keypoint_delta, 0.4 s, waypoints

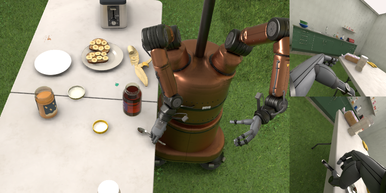R 102 1391 961, -7 100 3, -55 -1 -84, 12, tips 14 22 91, 14 57 92, 5 37 62, -8 34 55. L 394 1163 850, -94 35 -2, 0 5 100, 81, tips 13 10 103, 18 -89 104, 3 -89 105, -11 -90 102. Camera 1399, 2 75 66, 100 -3 0

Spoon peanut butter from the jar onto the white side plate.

R512472494502500504498500496t500500500i500499500m500500499r500500500 L500499500
